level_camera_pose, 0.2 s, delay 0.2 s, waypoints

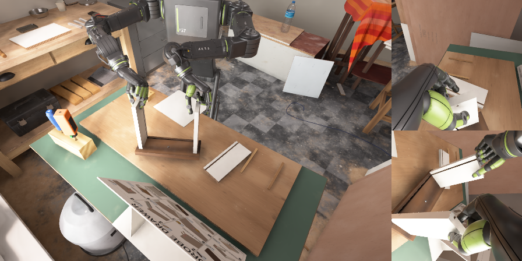R -212 534 604, -9 81 -58, 99 2 -12, 1, tips 16 37 123, 16 59 125, 7 45 62, -10 43 56, -22 42 51. L 19 533 575, -5 83 -55, -100 -1 6, 24, tips 15 -19 124, 15 -72 125, 7 -43 71, -10 -40 63, -22 -40 56. Base. Camera 1594, 1 74 67, 100 -1 0
R447634401491581442599502488001t500500500i500500500m500500500r500500500l500500500 L505633394495583445400499506024t500500500i500500500m500500500r500500500l500500500 B500500500

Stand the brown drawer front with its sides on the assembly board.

R447633401491581442599502487000t503535481i509460475r500499501l500499500 L505631395495584445400499507023t500498501i500499500m500500503r500500504 B500499500
